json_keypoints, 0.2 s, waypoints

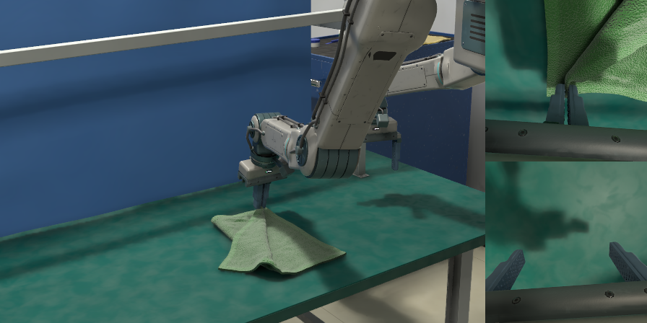R 691 64 90, 0 0 -100, 0 100 0, 110. L 684 352 30, 23 8 -97, -31 95 0, 4. Camera -845 649 671, 93 -16 -32, -18 -98 -4
{"right": {"points": [691.8, 63.8, 210.0, 691.4, -1.5, 90.2, 691.5, 128.5, 89.9]}, "left": {"points": [655.9, 342.7, 146.9, 680.0, 363.3, 30.5, 687.3, 340.7, 30.5]}}

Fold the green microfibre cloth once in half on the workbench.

{"right": {"points": [691.4, 63.8, 210.1, 691.2, -1.4, 90.2, 691.3, 128.6, 90.0]}, "left": {"points": [656.3, 341.6, 144.9, 680.2, 362.7, 28.5, 687.9, 338.9, 28.5]}}
